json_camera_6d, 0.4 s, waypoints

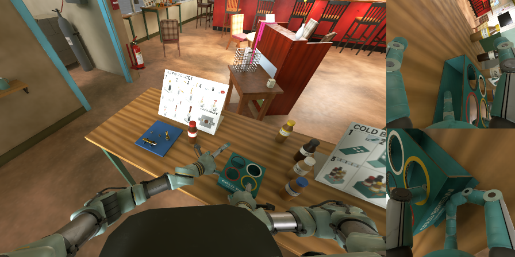R 217 289 641, 31 8 95, -41 91 5, 7, tips 0 -18 132, 6 5 128, -6 5 128. L 138 140 727, 73 -19 66, 29 -79 -55, 142, tips 0 82 147, 71 -41 147, -67 -47 146. Base. Camera 1536, 0 -68 -73
{"right": {"position": [0.217, 0.289, 0.641], "rotation": [0.859, 0.405, -0.312, -0.410, 0.911, 0.055], "gripper": 0.007, "thumb": [0.000, -0.018, 0.132], "index": [0.006, 0.005, 0.128], "middle": [-0.006, 0.005, 0.128]}, "left": {"position": [0.138, 0.140, 0.727], "rotation": [-0.620, -0.589, 0.518, 0.290, -0.785, -0.547], "gripper": 0.142, "thumb": [0.000, 0.082, 0.147], "index": [0.071, -0.041, 0.147], "middle": [-0.067, -0.047, 0.146]}, "base": [0.000, 0.000, 0.000]}

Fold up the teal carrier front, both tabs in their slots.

{"right": {"position": [0.217, 0.284, 0.634], "rotation": [0.859, 0.404, -0.314, -0.405, 0.912, 0.066], "gripper": 0.020, "thumb": [0.000, -0.016, 0.132], "index": [0.017, 0.009, 0.134], "middle": [-0.017, 0.009, 0.134]}, "left": {"position": [0.134, 0.140, 0.731], "rotation": [-0.622, -0.615, 0.485, 0.318, -0.764, -0.561], "gripper": 0.142, "thumb": [0.000, 0.082, 0.147], "index": [0.071, -0.041, 0.147], "middle": [-0.061, -0.059, 0.144]}, "base": [0.000, 0.000, 0.000]}
